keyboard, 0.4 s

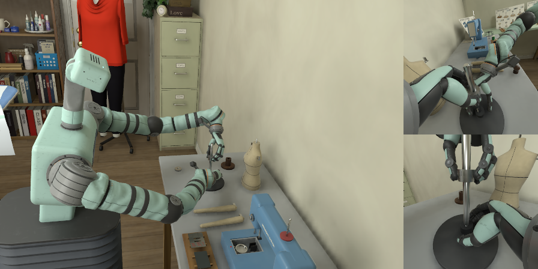R 82 832 1289, -26 70 67, 88 -11 46, 44, tips 13 11 105, 18 69 105, 3 67 105. L 82 728 1294, -40 84 -36, -67 1 75, 20, tips 13 -23 105, 18 -56 105, 4 -56 105. Base. Camera 860, 2 43 90, 100 -6 0

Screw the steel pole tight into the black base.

R> d1 f1 z2 middle 0 2 -1 L> z2 thumb 2 12 2 index 0 -5 1 middle -1 -5 1
